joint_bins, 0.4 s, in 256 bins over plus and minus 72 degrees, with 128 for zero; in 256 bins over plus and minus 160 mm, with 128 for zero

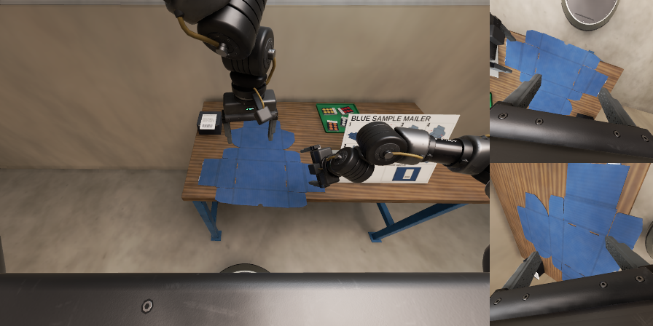R joints 73 49 -91 128 -62 -46 47, 499 -235 168, 54 18 -82, -78 -26 -57, 110. L joints 138 -8 -132 103 -29 37 -153, 458 -15 367, -1 -4 -100, -6 100 -4, 97. Torso joints 846. Base. Head 0 54. Camera 122 -2 712, 59 0 -81, 0 -100 0

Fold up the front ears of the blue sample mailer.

122 129 128 124 137 126 118 152 107 153 136 137 126 105 159 185 127 128 128 128 128 128
